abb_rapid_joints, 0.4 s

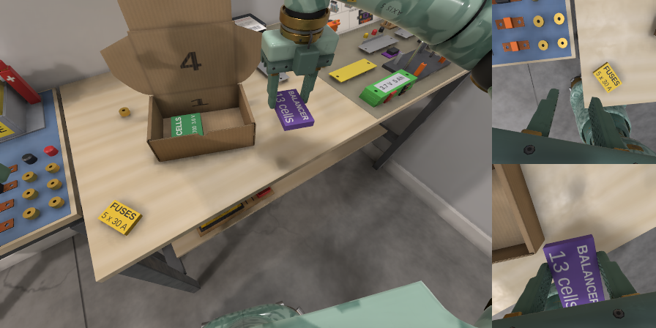R joints 105 38 -74 102 143 -134 115, 523 -174 138, -1 -1 -100, 0 -100 1, 57. L joints 151 65 -116 126 151 -114 94, 414 286 185, 0 0 -100, -1 -100 0, 39. Torso joints 188. Base. Camera 206 -16 408, 55 -13 -82, -22 -98 0
T_ROB_R: MoveAbsJ [105.3,38.1,-74.4,102.5,143.1,-133.8,114.6], vmax, fine, tool0;
T_ROB_R: g_MoveTo 56.9;
T_ROB_L: MoveAbsJ [151.3,64.9,-115.6,125.9,151.5,-113.6,94.4], vmax, fine, tool0;
T_ROB_L: g_MoveTo 39.2;
Set_torso [188.3];
Set_base [0.0,0.0,0.0];

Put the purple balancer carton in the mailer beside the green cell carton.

T_ROB_R: MoveAbsJ [103.3,20.7,-73.6,82.9,135.1,-133.4,110.8], vmax, fine, tool0;
T_ROB_R: g_MoveTo 54.5;
T_ROB_L: MoveAbsJ [151.2,64.9,-115.6,125.9,151.4,-113.5,94.2], vmax, fine, tool0;
Set_base [0.0,0.1,0.0];
